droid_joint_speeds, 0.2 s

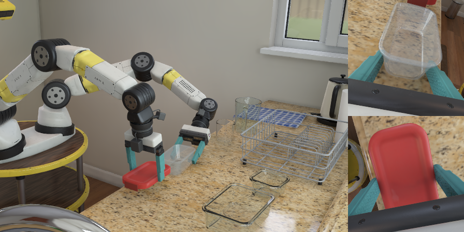R joints -13 48 -16 64 13 69 87, 734 -72 67, 0 17 -99, 100 2 0, 97. L joints 43 62 39 68 17 69 -110, 715 191 20, 10 -86 -50, -99 -11 0, 77. Camera 1434 -1044 649, -50 81 -31, 84 54 3

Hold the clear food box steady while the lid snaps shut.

[-0.14, -0.05, 0.01, -0.36, -0.02, 0.44, 0.17, 0.23, 0.00, 0.00, 0.00, 0.00, 0.00, 0.00, 0.00, 0.35]
